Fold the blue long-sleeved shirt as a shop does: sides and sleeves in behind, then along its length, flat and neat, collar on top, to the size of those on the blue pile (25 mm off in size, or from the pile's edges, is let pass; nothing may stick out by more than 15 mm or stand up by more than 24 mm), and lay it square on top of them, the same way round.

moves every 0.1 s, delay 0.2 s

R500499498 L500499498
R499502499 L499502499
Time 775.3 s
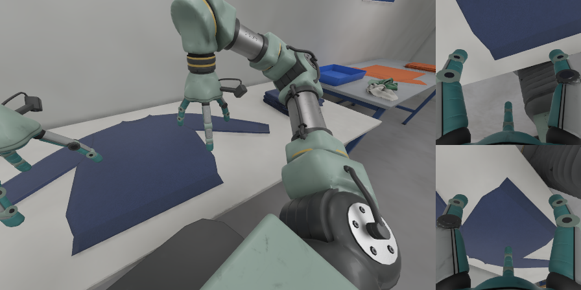C542 R492561335500600500424500435142t500418647i571541647m429541647e553531352 L416562293500600500576500565142t500582647i571459647m429459647e384514232 E459541

R497507500500501500500 L498507501500501500500
R493515502500502500500 L495516504500502500500
R488525505500503500500 L491525506500503500500
R484534507500504500500 L488533509500504500500
R482540508500504500500 L487539510501504500500
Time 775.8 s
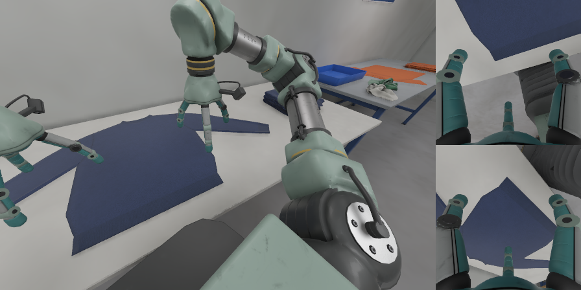C542 R491563336500600500423500436142t500418647i571541647m429541647e553532353 L415564294500600500577500564142t500582647i571459647m429459647e383516232 E459541

R481542508501505500500 L486541511501505500500
R481543508501505500500 L486543511500505500500
R481543508501505500500 L486542511500505500500
R481544508500504500500 L486543511500505500500
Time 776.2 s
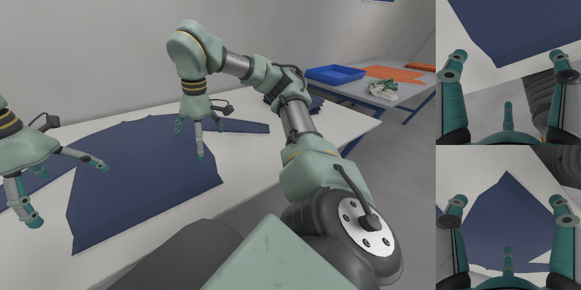C542 R486575339500600499420500439142t500418647i571541647m429541647e549541355 L411576298500600500579500561142t500582647i571459647m429459647e381523234 E459541

R481544508500504501500 L486543511501505500500
R481544508500505501500 L486543511501505500500
R481543509501505501500 L486543512501504500500
R481543509501505500500 L486543512500504500500
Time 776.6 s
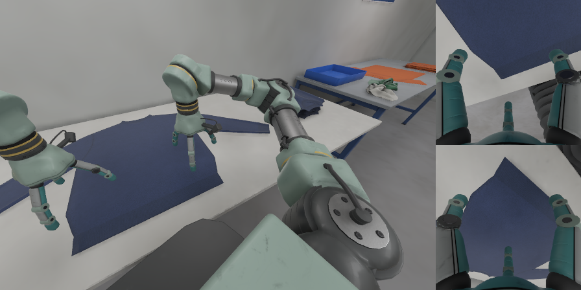C542 R480590342501600500417500444142t500418647i571541647m429541647e545550357 L407591302500600499583500556142t500582647i571459647m429459647e379532237 E459541

R481542509501505500500 L486541512500504500500
R482541508500505500500 L487539510500505500500
R485535506 L489533508501504500500
R489526504500503501500 L492525506501503501500
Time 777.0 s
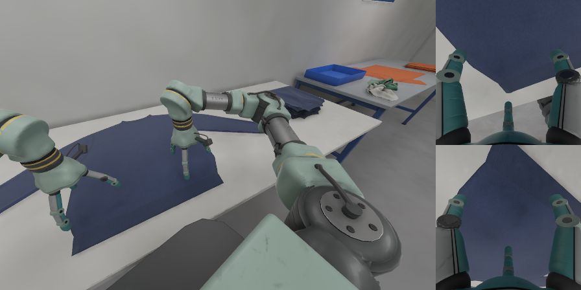C542 R473605345500600500414500449142t500418647i571541647m429541647e541559357 L402605306500600500585500552142t500582647i571459647m429459647e378540240 E459541

R493515502 L495516503
R497507501
hold
hold
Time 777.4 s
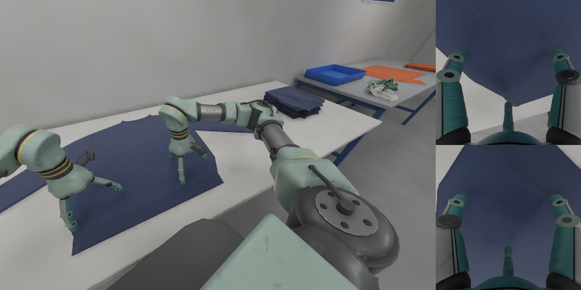C542 R469615347500600500412500452142t500418647i571541647m429541647e538566357 L399615309500600500587500549142t500582647i571459647m429459647e379546241 E459541

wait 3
R501497498 L501498499
L501497498
hold
R500497498
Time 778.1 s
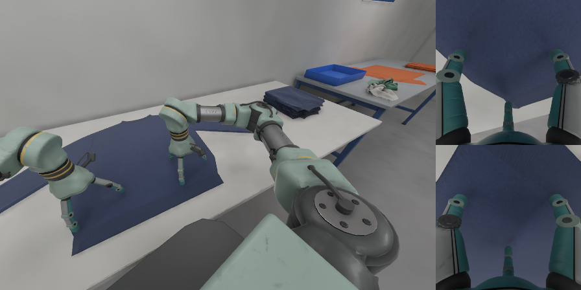C542 R469616347500600500412500452142t500418647i571541647m429541647e538566357 L398616309500600500587500548142t500582647i571459647m429459647e378547242 E459541

hold
hold
hold
R500500499 L500499499
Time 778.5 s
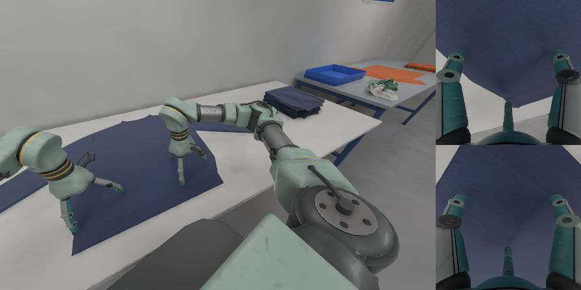C542 R469615347500600500412500452142t500418647i571541647m429541647e538566357 L399615309500600500587500548142t500582647i571459647m429459647e378547242 E459541

R500502499 L500502499
R500505499 L500504499
R500507499 L500507499
R501507499 L500507499
R501507499 L500507499
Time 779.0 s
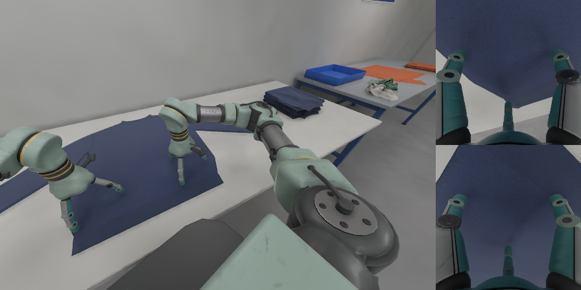C542 R469616347500600500412500452142t500418647i571541647m429541647e538567357 L399616309500600500587500548142t500582647i571459647m429459647e378547242 E459541

R501507499 L501507499
R500505499 L501505499
R500503499 L501503498
L500502498
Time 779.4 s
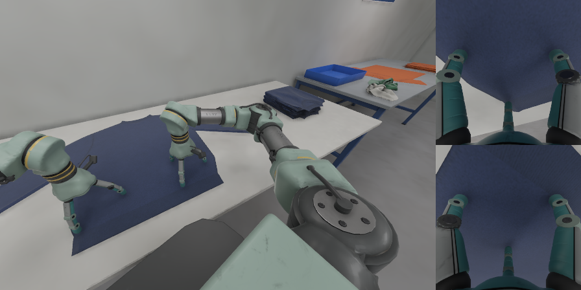C542 R469619347500600500412500452142t500418647i571541647m429541647e538568356 L398619309500600500587500549142t500582647i571459647m429459647e378549242 E459541

R500500498
R500500498 L500501499
L500501499
R500501499
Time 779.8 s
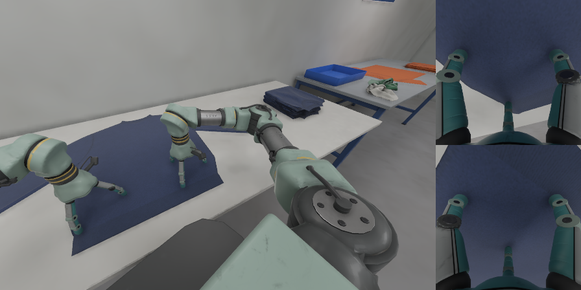C542 R469620347500600500412500452142t500418647i571541647m429541647e538569356 L399620309500600500587500548142t500582647i571459647m429459647e378550242 E459541

L500501499
hold
L500500499
hold
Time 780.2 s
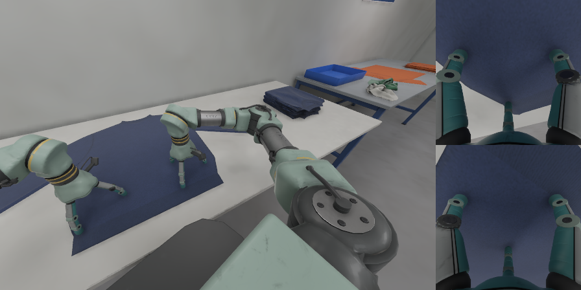C542 R469620347500600500412500452142t500418647i571541647m429541647e538569356 L399621309500600500587500548142t500582647i571459647m429459646e378550242 E459541

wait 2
R501500497 L501500497
R502500495 L502500495
R504500492 L504500492
R506500490 L506500489
R507500488 L507500488
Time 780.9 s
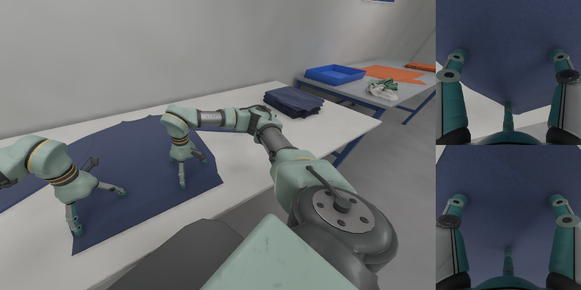C542 R469621347500600500412500452142t500418646i571541647m429541647e538569356 L399621308500600500588500548142t500582646i572459646m429459647e378550242 E459541

R507500487i501500500 L507500487
R507500487 L507500487t500499500
R507500487t500501500 L507501486
R507500487 L507500486
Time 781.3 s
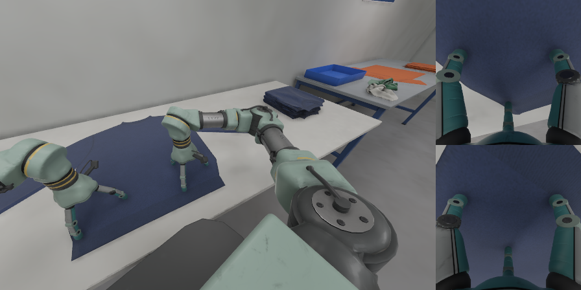C542 R471621343500600500412500452142t500418646i571541647m429541646e539570356 L401621305500600500587500548142t500582646i572459646m429459647e377550240 E459541

R507500486 L507500486t500499501i499500501
R507500486 L506500487i498501501
R507500487 L506501487
R506500489 L505501489m500501500
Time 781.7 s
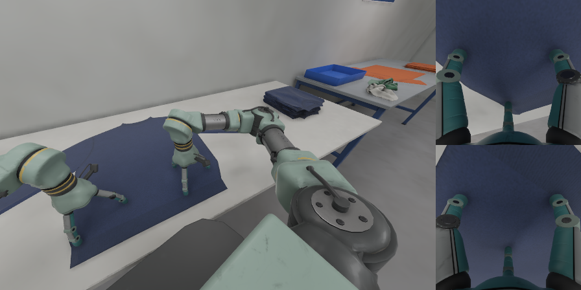C542 R473621340500600500412500452142t500418646i571541647m429541646e540571356 L403621301500600500587500548142t500582647i572459646m429459647e376550237 E459541

R505500492t500500501 L504501491
R503500494 L503501494
Ri500499500
Lt500499500
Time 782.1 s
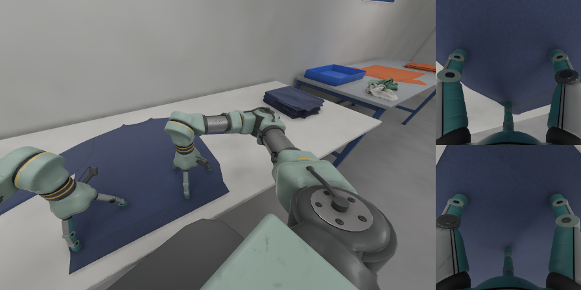C542 R474621337500600500412500452142t500418647i571541647m429541647e541571356 L404621298500600501588500548142t500582647i571459647m429459647e375550235 E459541

Rt500501500
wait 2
Rm501501500
Li498500500
R501500498 L501500497
R502500496 L502501495
R504500493i500499499 L504501492
R506500489t500501500m501500500 L505501489m500500501
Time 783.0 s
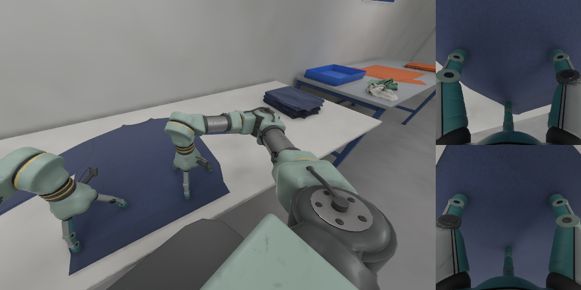C542 R474621336500600500412500452142t500418647i571541647m429542646e541571356 L404621298500600500588500548142t500582646i571459646m429459646e374550235 E459541

R507500487 L507500486
R508500485i501500500m501499501 L508500485i499500501
R508500484t500501500 L509501484
R509500484 L508501484
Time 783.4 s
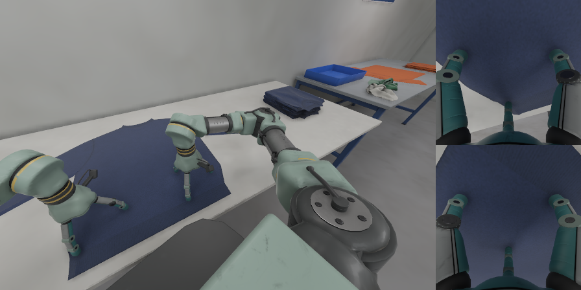C542 R476621334500600500412500452142t500418646i571540646m429542646e542572356 L406621296500600500587500548142t500582646i571459646m429459647e374550234 E459541

R509500484 L508501483i499501501
R509500484 L508501483m500501500
R509500484t500501501i500500501 L509500483
R509500484 L509501483m500501499
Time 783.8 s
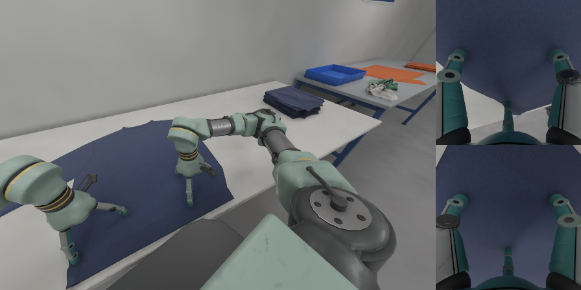C542 R478621329499600500412500452142t500418646i571541646m429541647e542572356 L408621291500600500588500548142t500582647i571459647m429459647e373550231 E459541

R509500484 L509501483
R509501484 L508501483
R509501484 L508500484
R508500485 L508500484m499500500
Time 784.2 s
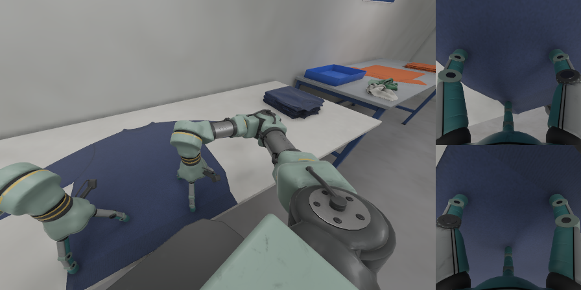C542 R481621325500600500412500452142t500418647i571541647m429541647e543573356 L411621286500600500588500548142t500582647i571459647m430459647e372550229 E459541

R507500487m501499500 L507501487
R506500490 L505501489
R504500493i500499500 Li498500500
hold
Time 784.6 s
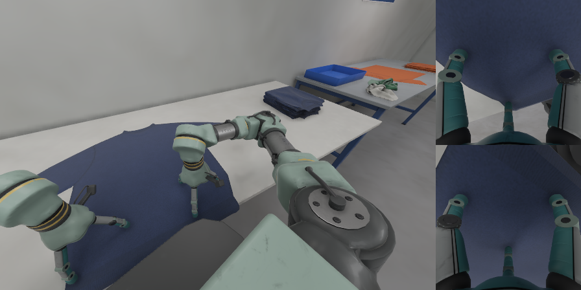C542 R483621321500600500412500452142t500418647i571541647m429541647e542574356 L413621282500600501588500548142t500582647i571459647m429459646e371550227 E459541

Rt500500499
Rt500500499i500499499
Rt500500499
Rt500500501 Lm501501500
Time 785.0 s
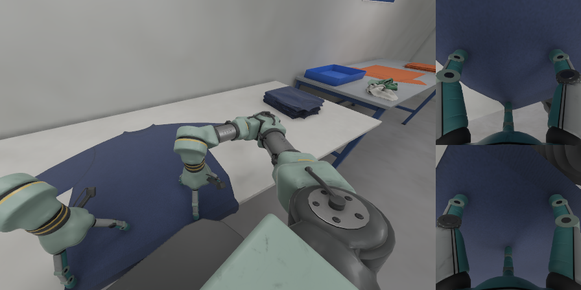C542 R484621319500600500412500452142t500418647i571541647m429541647e542574356 L414621281500600500588500548142t500582647i571459647m428459646e371550226 E459541

hold
Lm501500501
Rm500500501 L501500498i499501500
hold
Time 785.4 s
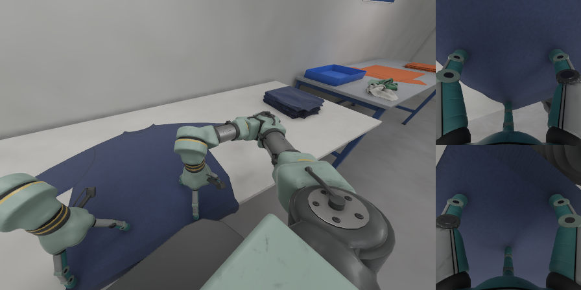C542 R484621319500600500412500452142t500418647i571541646m429541646e542575356 L414621281500600500588500548142t500582647i571459646m429459646e371550226 E459541

Ri501500501
R501500499500500500500m501500500
Li500500501
hold
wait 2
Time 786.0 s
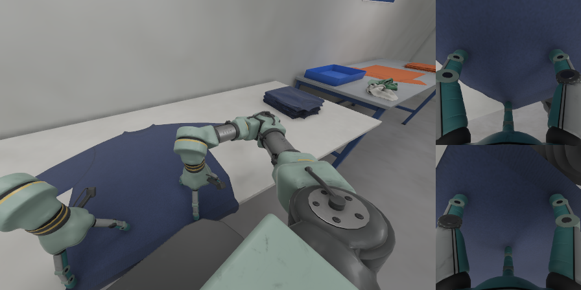C542 R484621319500600500412500452142t500418647i572541647m429541647e542574356 L414621281500600500587500548142t500582647i571459646m429459647e371550226 E459541

hold
R500499499t500500499 L501500498m501501500
R500497499 L501498498
R500494499i499500500 L501494498i501500500
R501490499 L500490498
R501485499 L500485499m499500500
R501482499 L500482499t500501500
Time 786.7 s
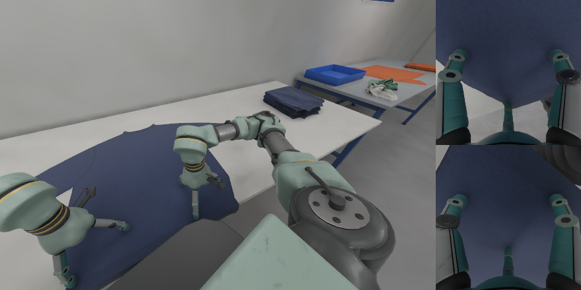C542 R484620319500600500412500452142t500418646i571541647m429541647e542574356 L414620280500600500587500548142t500582647i571459647m430460647e371550226 E459541

R500480499t500500501 L501480499
R500479499 L501479499500501500500
R500480499500497500500 L501481499500503500500
R501483499500494500500 L501483500500506500500
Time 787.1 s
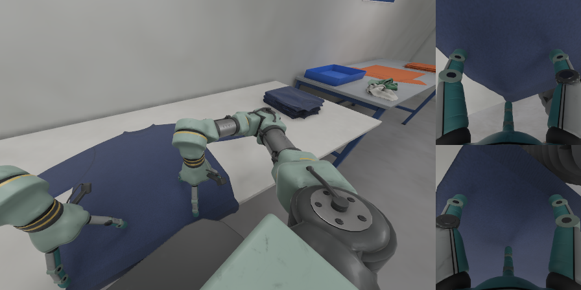C542 R484614319500600500412500452142t500418646i570541647m429541647e542571356 L414615280500600500588500548142t500582647i572459647m429459647e371547226 E459541

R502485501500491500500 L502486500500509499500
R503485502500489500500 L503486501500511500500
R504485505500488500500 L505487501500512500500
R506486507500487500500 L507487502500512500500
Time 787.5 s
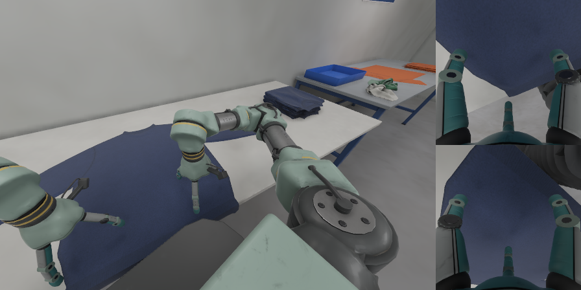C542 R485609319500600500416500446142t500418647i570541647m429541647e541567357 L414609280500600500591500542142t500582647i572459647m429459647e371543225 E459541

R508486509500487500500 L509488503500513500500
R509487510500487500500 L511488503500513500500
R511487513500488500500 L512488504500513500500
R512488515500487499500 L514488504500513500500
